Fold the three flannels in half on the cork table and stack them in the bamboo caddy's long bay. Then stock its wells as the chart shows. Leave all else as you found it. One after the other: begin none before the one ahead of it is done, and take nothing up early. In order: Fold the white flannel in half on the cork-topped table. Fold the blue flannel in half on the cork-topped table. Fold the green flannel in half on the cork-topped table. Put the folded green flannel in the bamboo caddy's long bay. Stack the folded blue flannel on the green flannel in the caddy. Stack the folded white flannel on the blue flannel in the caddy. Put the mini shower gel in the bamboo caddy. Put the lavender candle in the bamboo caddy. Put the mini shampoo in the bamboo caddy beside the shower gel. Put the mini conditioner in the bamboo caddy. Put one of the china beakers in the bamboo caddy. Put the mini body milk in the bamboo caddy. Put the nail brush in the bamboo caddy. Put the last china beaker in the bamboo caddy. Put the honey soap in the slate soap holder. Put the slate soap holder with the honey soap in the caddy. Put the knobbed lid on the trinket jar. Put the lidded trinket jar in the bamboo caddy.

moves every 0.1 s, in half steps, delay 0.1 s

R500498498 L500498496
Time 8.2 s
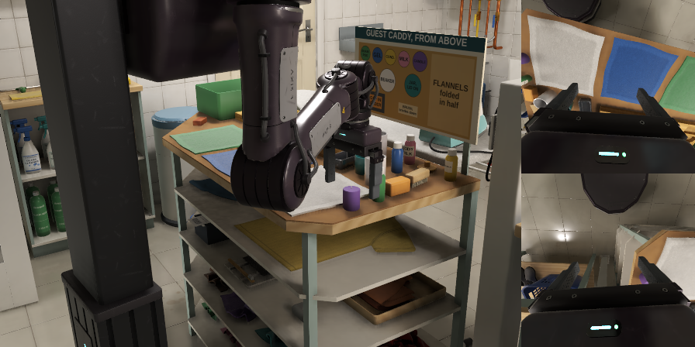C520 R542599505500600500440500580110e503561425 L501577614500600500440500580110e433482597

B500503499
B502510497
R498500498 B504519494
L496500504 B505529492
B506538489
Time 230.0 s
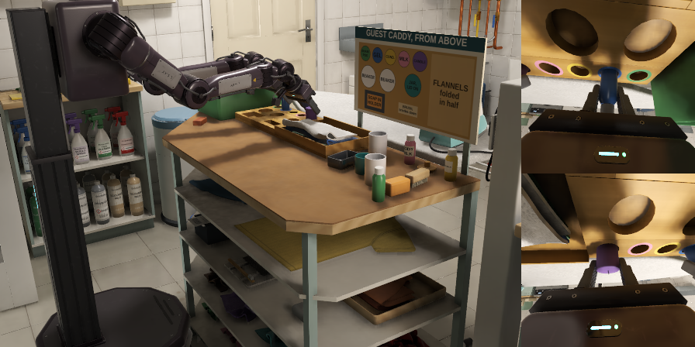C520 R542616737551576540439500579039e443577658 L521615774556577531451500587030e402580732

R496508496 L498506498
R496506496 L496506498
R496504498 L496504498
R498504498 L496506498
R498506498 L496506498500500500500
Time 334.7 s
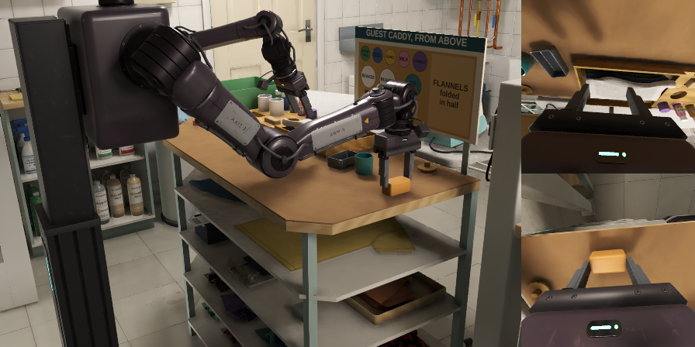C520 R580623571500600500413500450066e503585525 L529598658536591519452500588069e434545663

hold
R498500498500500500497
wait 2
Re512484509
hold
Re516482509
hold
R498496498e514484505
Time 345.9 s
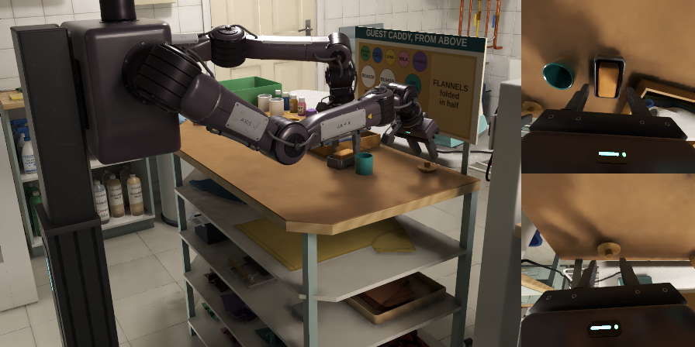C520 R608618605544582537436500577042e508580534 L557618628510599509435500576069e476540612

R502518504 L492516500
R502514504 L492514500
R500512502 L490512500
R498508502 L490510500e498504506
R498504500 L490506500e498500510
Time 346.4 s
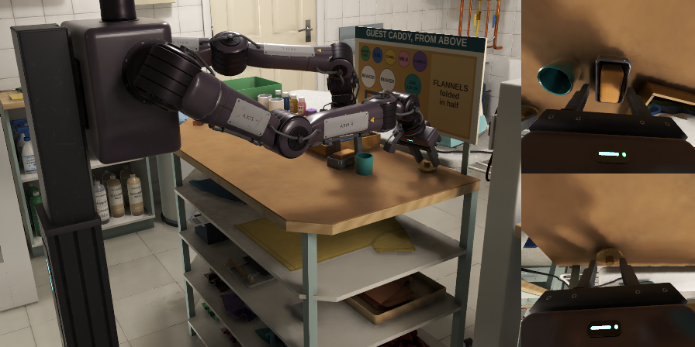C520 R610623607544582537436500577042e510577535 L558623628510599509435500576069e477543608

R496500500 L488502499e498500508
L490500500e500502504
hold
hold
hold
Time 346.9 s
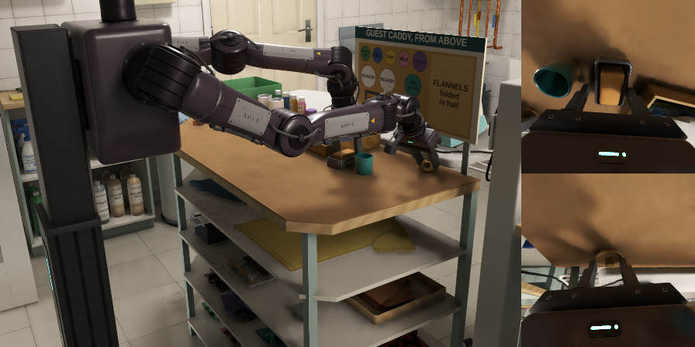C520 R610624607544582537436500577042e510576535 L558624628510599509435500576069e477543609

hold
hold
hold
R492496498
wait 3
R498498502500502500497 L484500499500500500497
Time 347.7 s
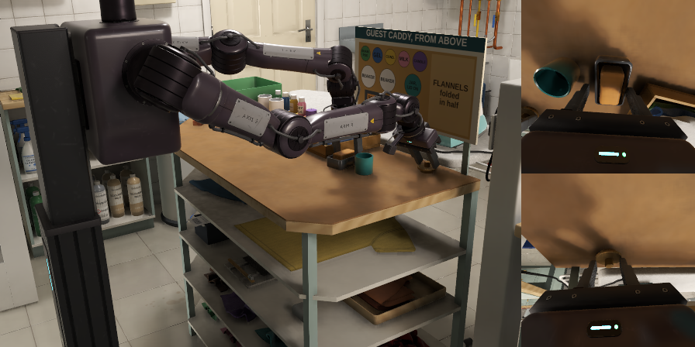C520 R610624607544582537436500577042e510577535 L558624628510599509435500576069e477543609

R498498504 L480500499
L484496499
hold
R496496498500500500497
L490498496500500500497
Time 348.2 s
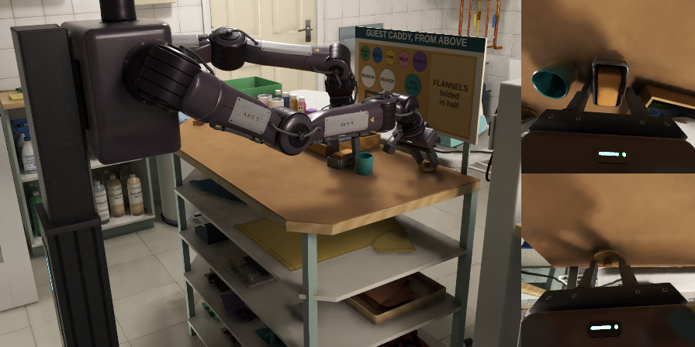C520 R610624608544582536437500578036e511576536 L557624628510599509435500576066e476541613

R496496498500500498497 L490500498
L490500500500500500497
R494496498500500500497
L490498498500500498497
R496498498500500500497
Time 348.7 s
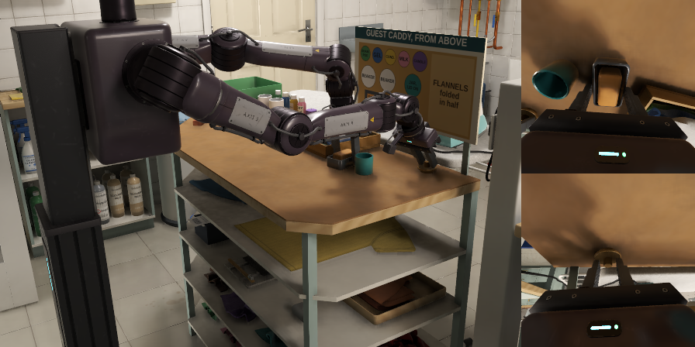C520 R610624608544582536437500578030e510576536 L557624627510599509435500576057e476541614

R496498498 L490498500500500500497
R496496498500500500497
L490498500500500500497
R494498498500500500497
R494498498
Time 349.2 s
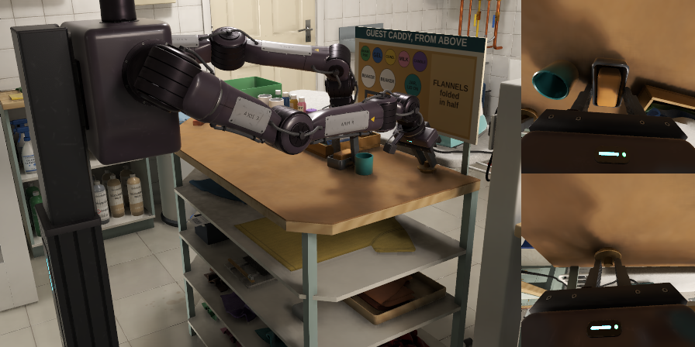C520 R610624608544582536437500578021e511575536 L557624628510599509435500576056e476541614

R494498498500500500497
hold
R496496498500500500497
hold
R494496498500500498497
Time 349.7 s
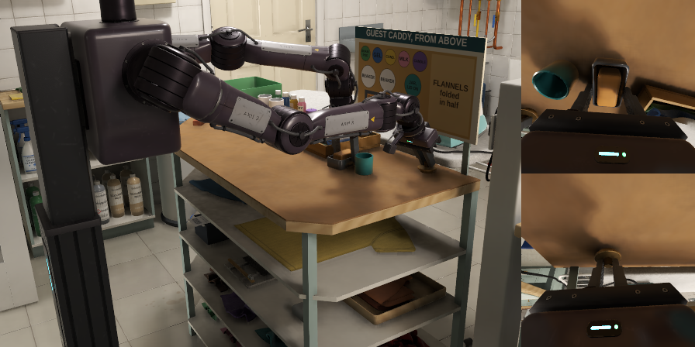C520 R610624608544582536437500578015e511575536 L557624628510599509435500576056e476541614

hold
R496498498500500500497
hold
R496496498500500500497
hold
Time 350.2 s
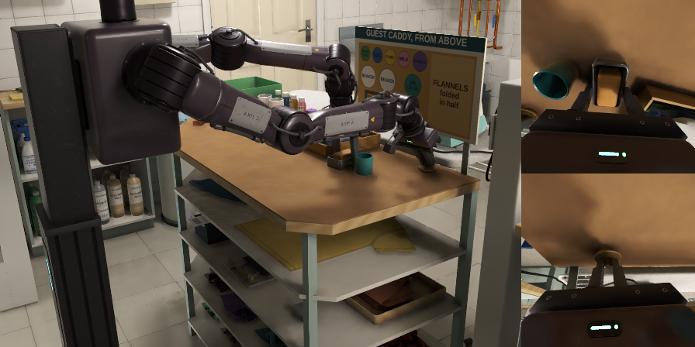C520 R610624608544582536437500578015e511575536 L557624628510599509435500576056e476541614

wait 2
R494498498 L490494500
L490492498
L488484497
L486478497
R494494498 L486474499
R494490498 L486472499
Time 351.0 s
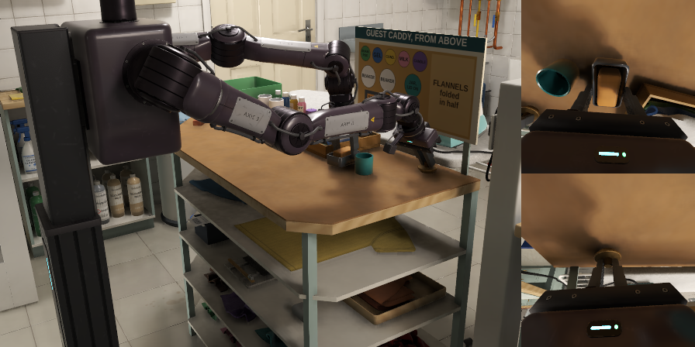C520 R610624608544582536437500578015e511576536 L556621627510599509435500576056e475539616

R494486496 L486470499
R492482496 L486468501
R492478496 L482468505500502500500
R492476496 L480466509500506500500
R490474498 L475468511500508500500e487472525
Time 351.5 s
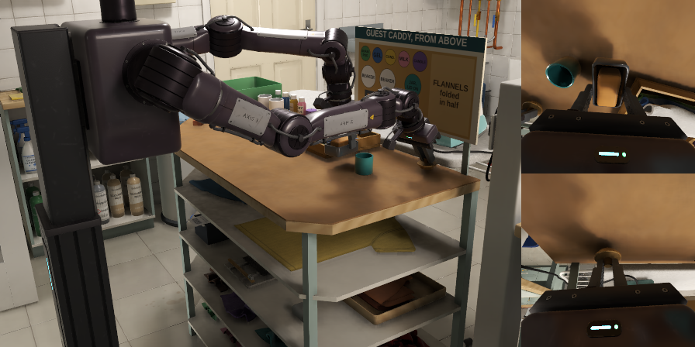C520 R610620607544582536437500578015e510577535 L554613628511599509436500577056e472532623

R486472497 L475466513500508500500e487474523
R480468495 L473468517498508500500e485482527
R476468495 L473474521498510500500e483482527
R472468495 L469480527500512500500e479476529
R468464495 L465486532500516500500e474482535
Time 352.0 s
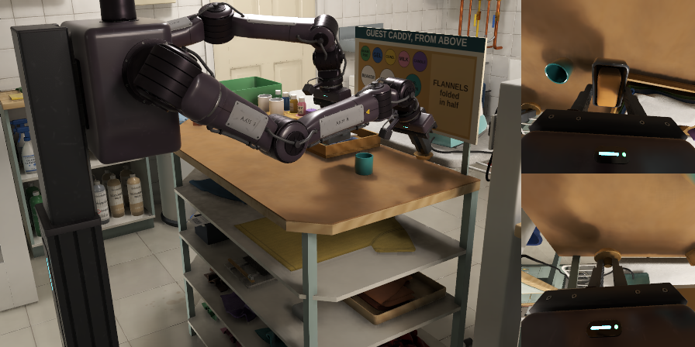C520 R605612607544582536437500578015e507581534 L548605633511599508443500582056e466524634

R466468494 L462490538500518500500e472488537
R464474498500498500500 L462492542500518500500e472492535
R460480500 L462494542500520500500e471490533
R456488500500496500500 L462494540500520500500e471492531
R452494500 L464494536500518500500
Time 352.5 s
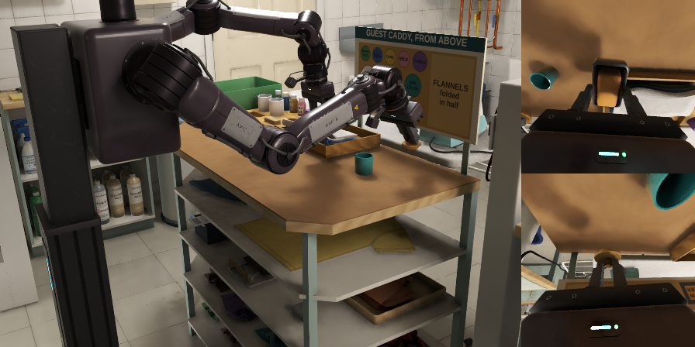C520 R596605606544582537436500577015e501588533 L539603645513599506459500591056e455520646

R450498500500496500500 L471494531500514500500
R450500500500496500500 L479496523500510502500
R452500500500496500500 L485498511502506502500
R452500500500496500500 L492498504502502500500
R452500500
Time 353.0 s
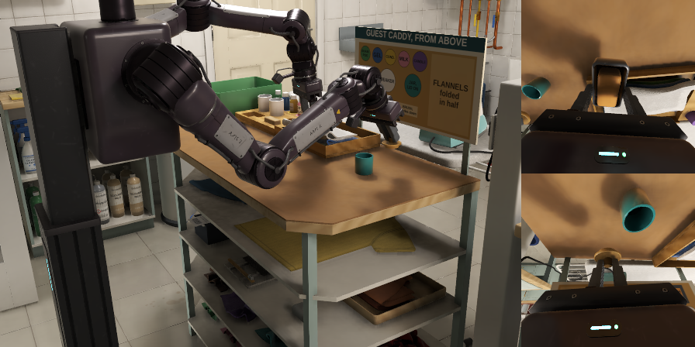C520 R584605607543582538433500575015e496594531 L533603652512599505468500595056e451519650

R452500502500496500500 L498496498
R452500500
R456502500500496502500
R462502500
R470506501500498500500
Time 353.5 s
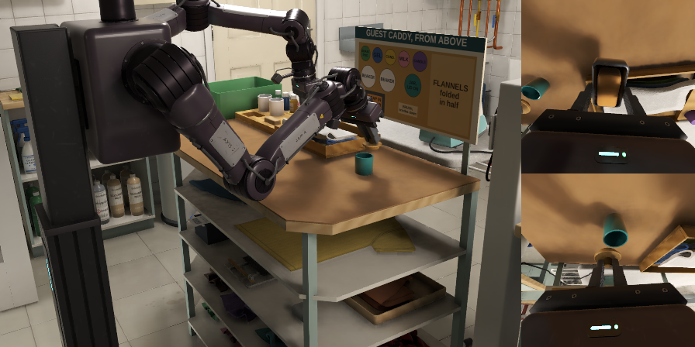C520 R571606608541582539431500572015e490599528 L533603652513599505468500595056e451519650

R480508499
R488510497
R494510498
R496510500
R496510500
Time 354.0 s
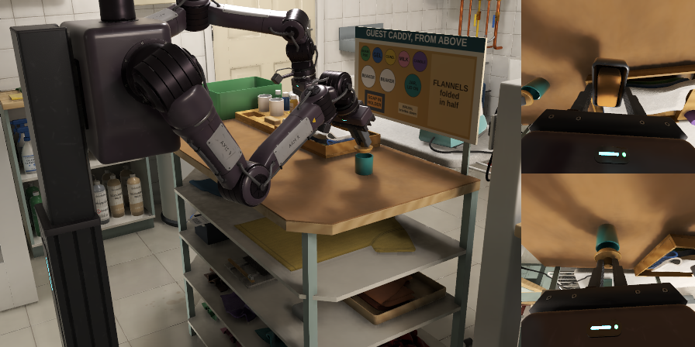C520 R566609608541582540430500572015e487602526 L533603652513599505468500595056e451519650

R496506498
R496502498
R498500498
hold
hold
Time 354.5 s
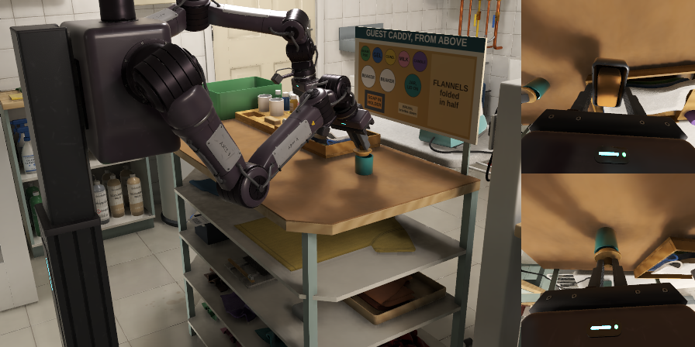C520 R566610609541582540430500572015e487602526 L533603652513599505468500595056e451519650

hold
hold
hold
R500498496
R502498496 L496498498
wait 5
R500500500
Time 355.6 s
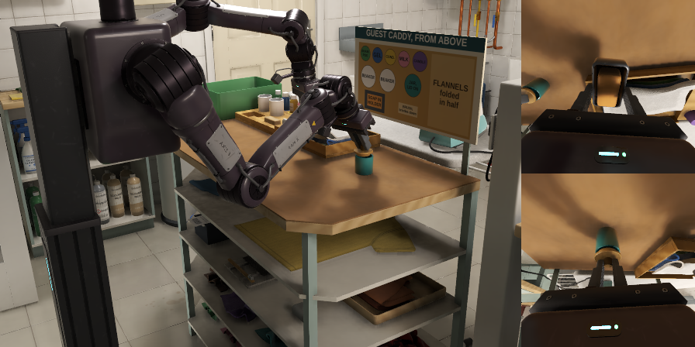C520 R566610608541582540430500572015e487602526 L533603652513599505468500595056e451519650

hold
R500500500
R500500500
L498496498
hold
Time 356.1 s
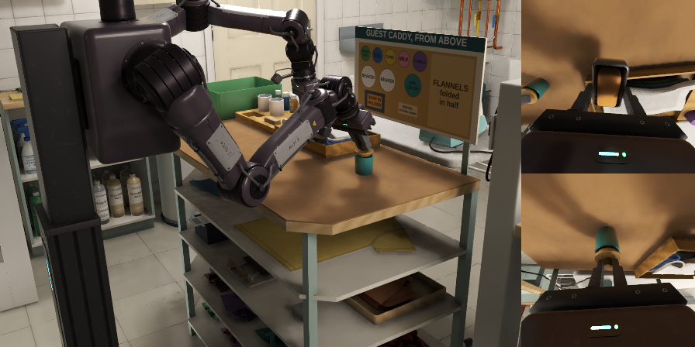C520 R567611609541582540430500572015e487602526 L533603652513599505468500595056e451519650

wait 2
R500500498
R500502498
R498502498 L498498498
R498504498
R498504498
R500504498
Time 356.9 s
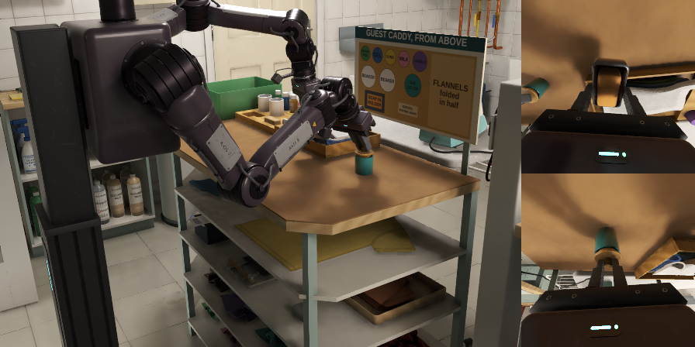C520 R567612609541582540430500572015e487602526 L533603652513599505468500595056e451519650

R500504498
R498502498
R498502496
R498504496
hold
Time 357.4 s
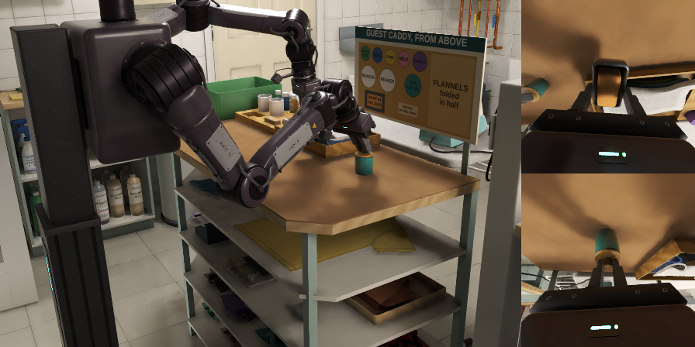C520 R567613609541582540430500572015e487602526 L533603652513599505468500595056e451519650

hold
hold
R498502498500500502515
R498498498500500502540
R498498498500498500540
R498496498500500500540
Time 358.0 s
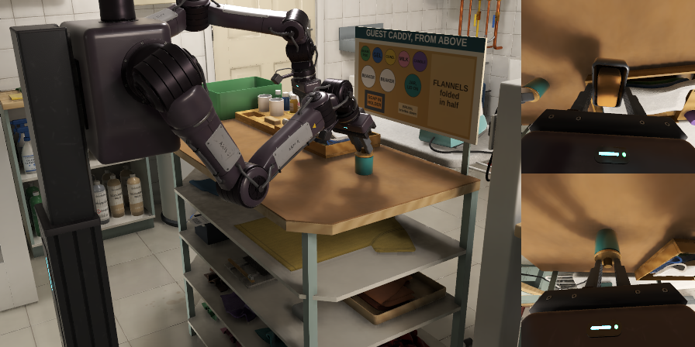C520 R567613609541582540430500571036e486602526 L533603652513599505468500595056e451519650

R498496496500500500530
hold
hold
hold
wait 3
R498502498502500498500
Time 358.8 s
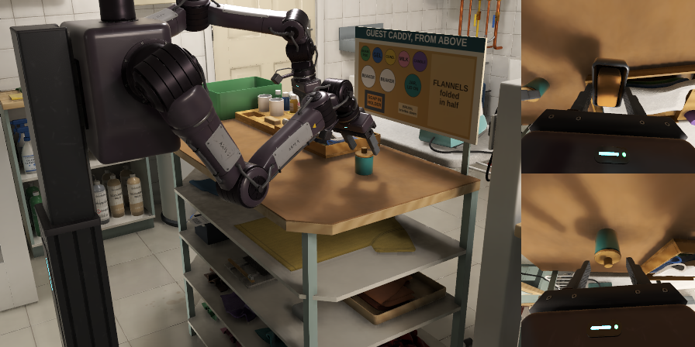C520 R567613609541582540430500571066e486602526 L533603652513599505468500595056e451519650

R498504498502500496500
R498508496504500494500
R498512496508500492500
R496518496510500490500
R496518496513500489500
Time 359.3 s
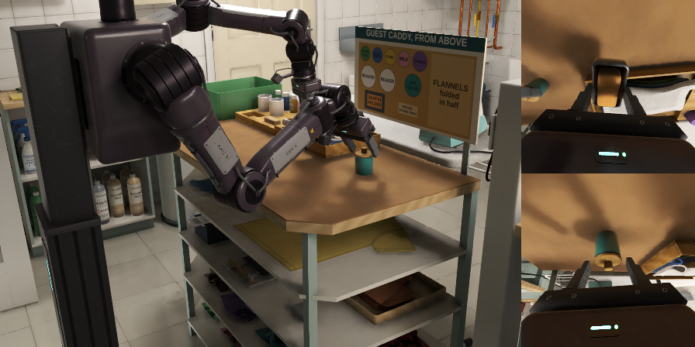C520 R567615609545578544430500571066e483605522 L533603652513599505468500595056e451519650

R498520496511500488500
R498518496508500490500
R498514496508500494500
R500510498506500496500
R500508498
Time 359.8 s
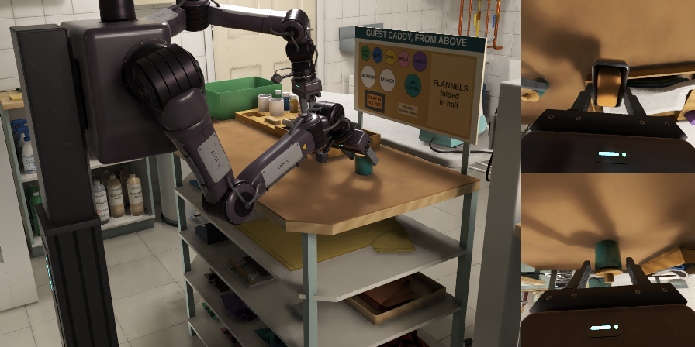C520 R567620608551570550430499571066e478608518 L533603652513599505468500595056e451519650

R500506498
R500504498
hold
hold
R498498498
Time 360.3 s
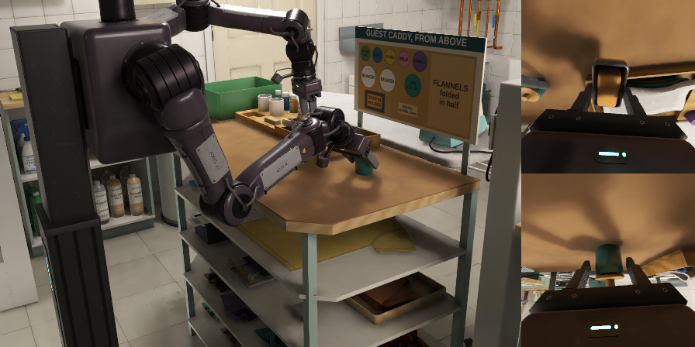C520 R567622609551569551430500571066e478608517 L533603652513599505468500595056e451519650

hold
hold
R500500500500500500497
R500500502
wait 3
R498498498500500500497
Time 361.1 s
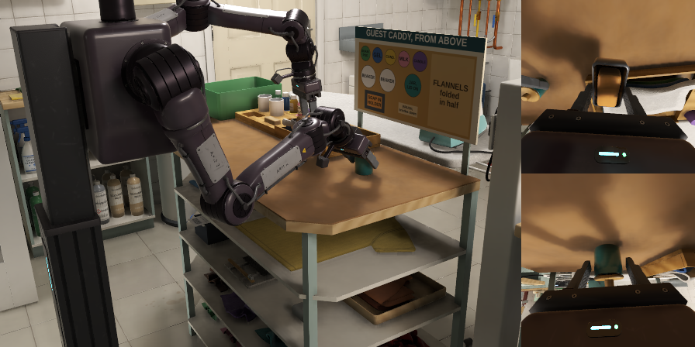C520 R567622609551569551430500571063e479608518 L533603652513599505468500595056e451519650

hold
R500498498500500500497
hold
R498498498500500500497
hold
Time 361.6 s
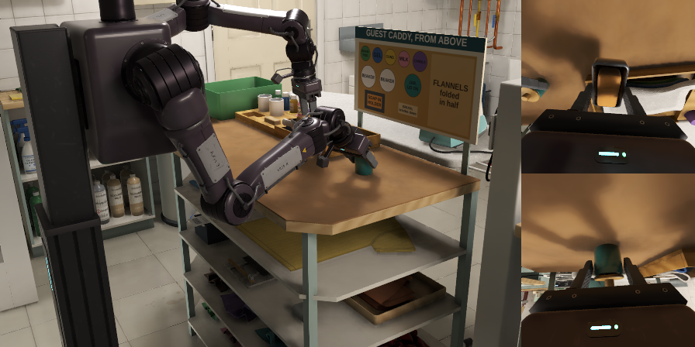C520 R567622609551570550430500571054e479608518 L533603652513599505468500595056e451519650

R498498498500500498497
hold
R500498496500500500497
hold
R498498498500500500497
